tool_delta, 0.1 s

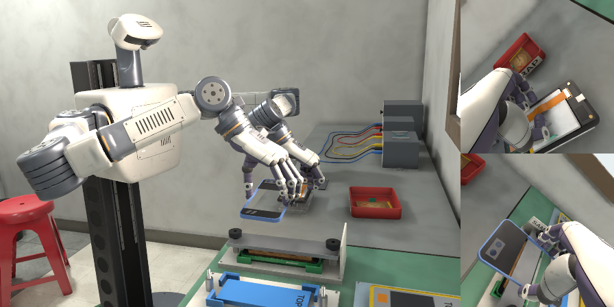R 63 284 747, 0 100 0, 94 0 -34, 71, tips 16 5 124, 21 91 125, 5 91 125, -12 85 122, -27 87 109. L 172 372 997, -1 100 2, -93 -2 37, 10, tips 17 -29 106, 18 -65 108, 6 -43 74, -10 -41 66, -21 -39 59. Base. Camera 1235, -1 25 97, 100 5 0

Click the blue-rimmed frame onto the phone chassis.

R500500500500500500485t503553485i499466497m500482496r500495500l500500500 L500500490500500500499t500500501i500500500m500500500r500500500l500500500
